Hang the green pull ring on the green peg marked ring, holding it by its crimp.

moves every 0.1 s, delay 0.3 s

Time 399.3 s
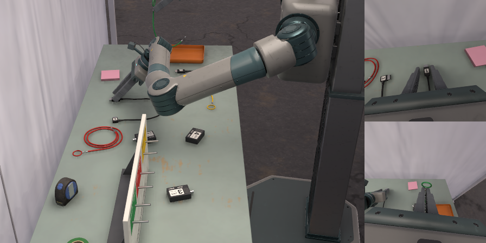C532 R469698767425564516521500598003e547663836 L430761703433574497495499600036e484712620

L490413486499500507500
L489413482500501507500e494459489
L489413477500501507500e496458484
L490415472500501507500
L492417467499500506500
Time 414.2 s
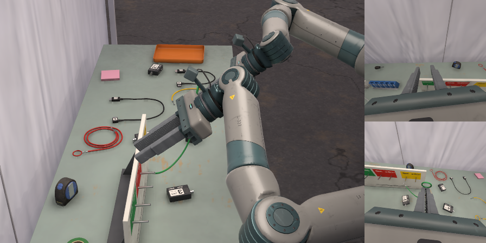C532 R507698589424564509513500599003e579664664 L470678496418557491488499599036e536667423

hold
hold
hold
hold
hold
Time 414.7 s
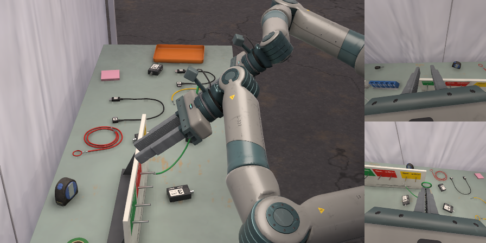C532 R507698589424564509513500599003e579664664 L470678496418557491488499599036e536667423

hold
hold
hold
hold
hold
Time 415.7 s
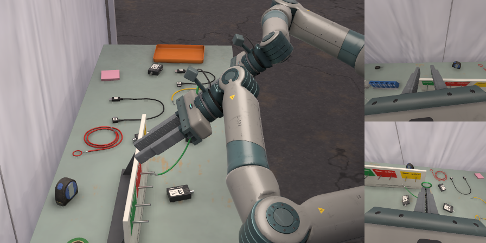C532 R507698589424564509513500599003e579664664 L470678496418557491488499599036e536667423

hold
hold
hold
hold
hold
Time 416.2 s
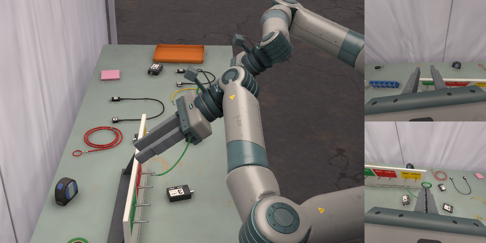C532 R507698589424564509513500599003e579664664 L470678496418557491488499599036e536667423

hold
hold
hold
hold
hold
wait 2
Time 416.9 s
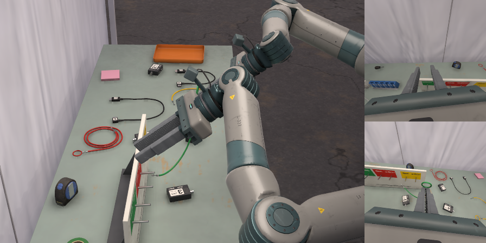C532 R507698589424564509513500599003e579664664 L470678496418557491488499599036e536667423

hold
R501499492500500501500
R501500482500499502500
R502501464500498504500
R502503448501497505500
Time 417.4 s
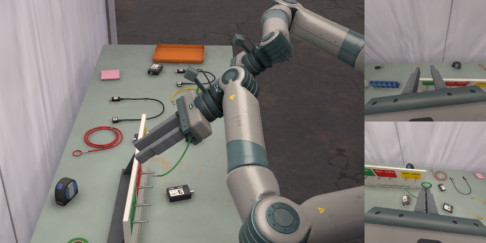C532 R507698589424564509513500599003e579664664 L470678496418557491488499599036e536667423

R501506435501496505500
R500510429501496505500
R499513428500496505500
R499516428500496505500e460500437
R497520429500495504500e466495436
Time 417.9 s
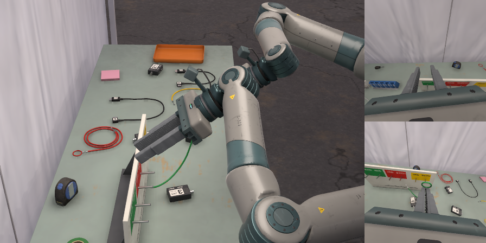C532 R507699575421561508510500600003e568664654 L470678496418557491488500599036e536667423

R495523430500495504500e471489435
R492527432500495502500e475493437
R489530435500495501500e479503440
R485535438500494500500
R482539441500494499500
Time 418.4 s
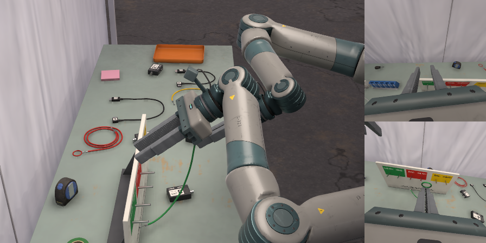C532 R505707543417555503504500600003e552663627 L470678496418557491488499599036e536667423

R476542446500493498500
R471542452500493496500
R466540462500493494500
R464534472499493493500
R469524484499494493500
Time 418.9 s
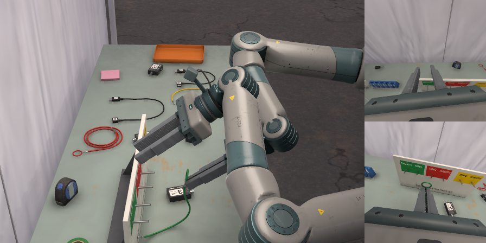C532 R498721521417556498497499600003e544668604 L470679496418557491488499599036e536667423

R476513493499496494500
R486505498
R494501501
hold
hold
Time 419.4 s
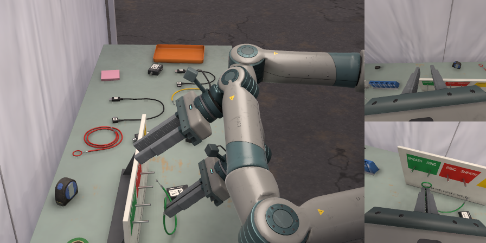C532 R485734509423564492489500599003e543674598 L470679496419557491488499599036e536667423

hold
hold
hold
R501499503
hold
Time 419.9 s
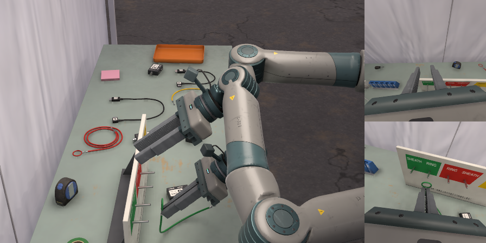C532 R484734509424564491489500599003e543675598 L470678496418557491488499599036e536667423

hold
hold
hold
hold
hold
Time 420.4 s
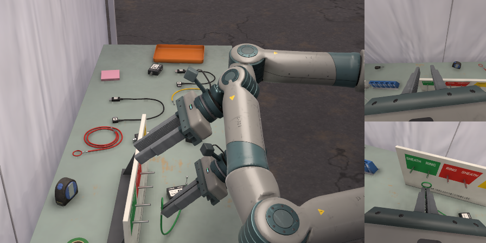C532 R484734510424564491489500599003e543675599 L470679496418557491488499599036e536667423

hold
hold
hold
hold
hold
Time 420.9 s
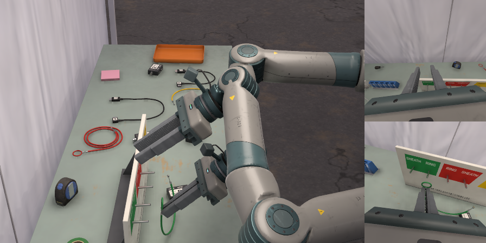C532 R484734510424564491489500599003e543675599 L470679496418557491488499599036e536667423

hold
hold
hold
hold
hold
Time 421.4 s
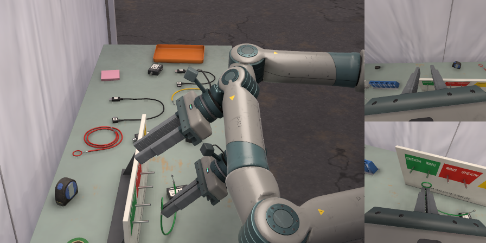C532 R484734510424564491489500599003e543675599 L470679496418557491488499599036e536667423

hold
hold
hold
hold
hold
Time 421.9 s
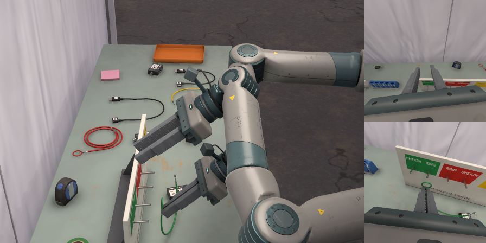C532 R484734510424564491489500599003e543675599 L470679496418557491488499599036e536667423

hold
hold
hold
hold
hold
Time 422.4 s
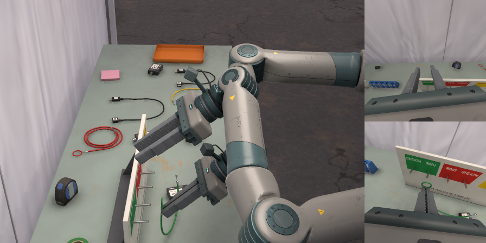C532 R484734510424564491489500599003e543675599 L470679496418557491488499599036e536667423

hold
hold
hold
hold
hold
R494500499
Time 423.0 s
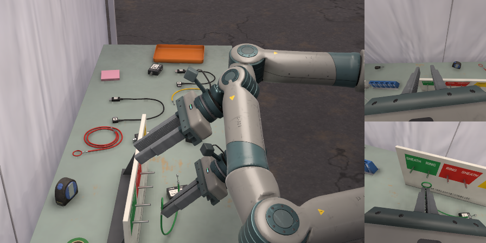C532 R484734510424564491489500599003e543675599 L470679496418557491488499599036e536667423

R486500498
R480501498
R477502499
R476504501
R477505501
R481505501
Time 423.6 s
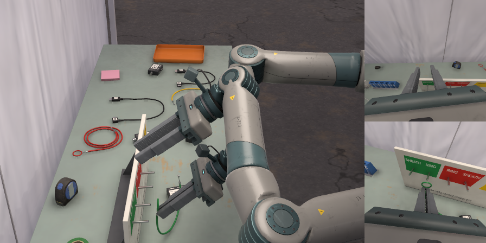C532 R481735509424564491489500599003e543675597 L470678496418557491488499599036e536667423

R487503501
hold
R498501501
hold
hold
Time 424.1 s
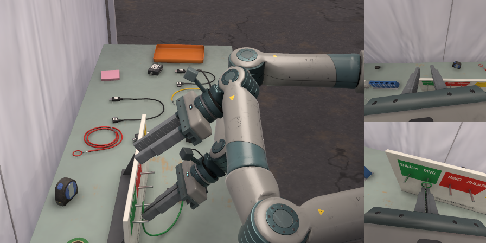C532 R471737509424564491489500599003e542677596 L470679496418557491488499599036e536667423

hold
hold
hold
hold
hold
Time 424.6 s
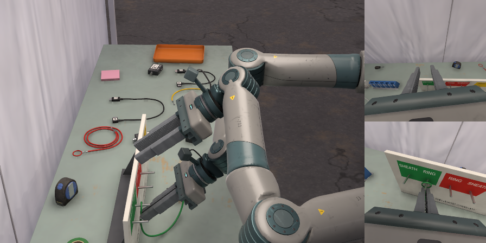C532 R470737509424564491488500599003e542677596 L470678496418557491488499599036e536667423

hold
hold
hold
hold
hold
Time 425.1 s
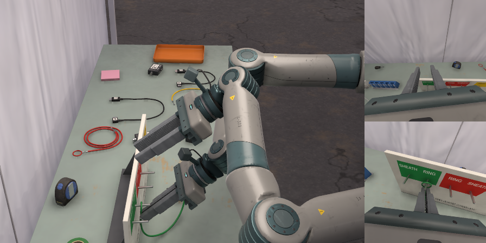C532 R470737509424564491488500599003e542677596 L470679496418557491488499599036e536667423

hold
hold
hold
hold
hold
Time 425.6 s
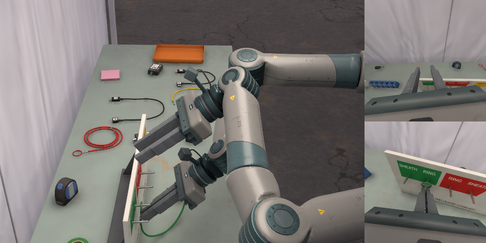C532 R470737509424564491488500599003e542677596 L470678496418557491488499599036e536667423

hold
hold
hold
hold
hold
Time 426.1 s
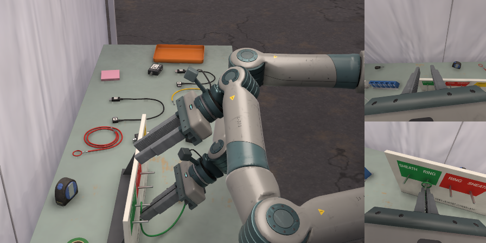C532 R470737509424564491488500599003e542677596 L470678496418557491488499599036e536667423

hold
hold
hold
hold
hold
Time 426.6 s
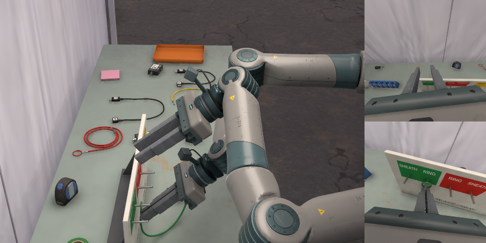C532 R470737509424564491488500599003e542677596 L470678496418557491488499599036e536667423

hold
hold
hold
hold
hold
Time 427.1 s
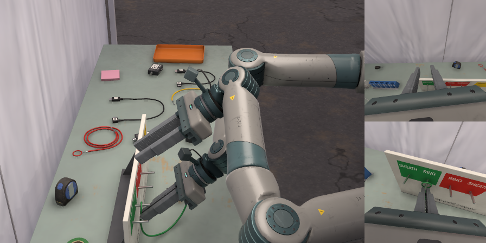C532 R470737509424564491488500599003e542677596 L470678496418557491488499599036e536667423

hold
R501500501500500500526
hold
hold
hold
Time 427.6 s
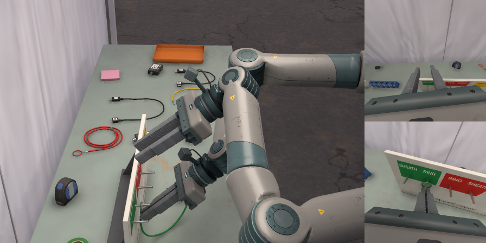C532 R470737509424564491488500599003e542677596 L470678496418557491488499599036e536667423

R503497501500500500510
R509492503
R517486505500500500509
R529477510
R540469516
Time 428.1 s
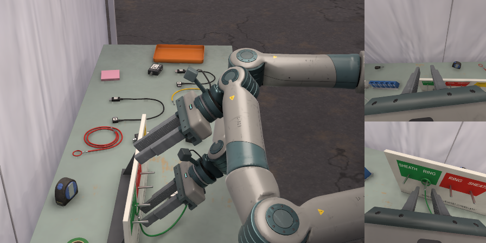C532 R470737509424564491488500599039e542677596 L470679496418557491488499599036e536667423

R547465526
R550465532
R544471533
R534478529
R522487519
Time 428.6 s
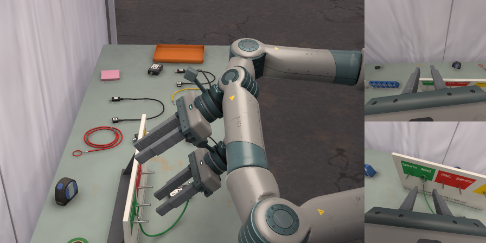C532 R482729513424564491488500599048e544670603 L470679496418557491488499599036e536667423

hold
hold
hold
hold
hold
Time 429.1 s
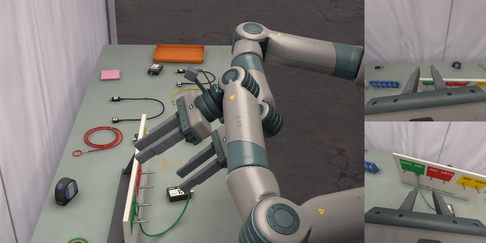C532 R494721523424564491488500599048e546664613 L470678496418557491488499599036e536667423

hold
R501499501
hold
hold
hold
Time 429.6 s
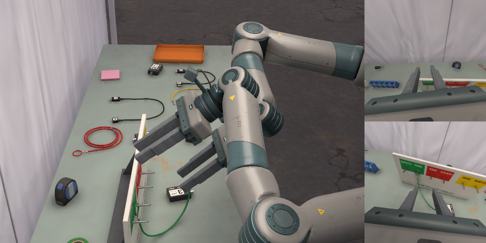C532 R494720523424564491488500599048e547664613 L470679496418557491488499599036e536667423

hold
hold
hold
hold
hold
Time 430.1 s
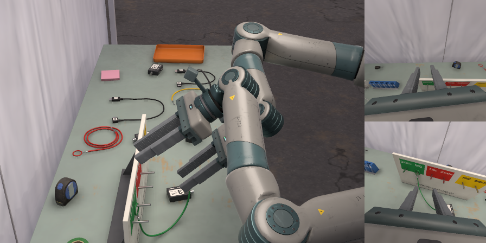C532 R494720523424564491488500599048e547664613 L470679496418557491488499599036e536667423

done
